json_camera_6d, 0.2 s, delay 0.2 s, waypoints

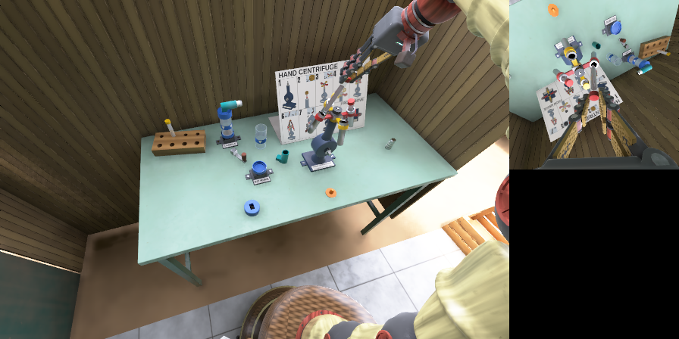R 267 -265 597, -28 17 94, -94 -22 -24, 19. Base. Camera 717, 0 -58 -81
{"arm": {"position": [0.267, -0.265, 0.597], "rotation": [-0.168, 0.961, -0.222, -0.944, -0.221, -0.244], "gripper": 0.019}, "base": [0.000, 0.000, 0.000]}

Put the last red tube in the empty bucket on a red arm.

{"arm": {"position": [0.265, -0.261, 0.600], "rotation": [-0.161, 0.962, -0.220, -0.947, -0.213, -0.240], "gripper": 0.013}, "base": [0.000, 0.000, 0.000]}
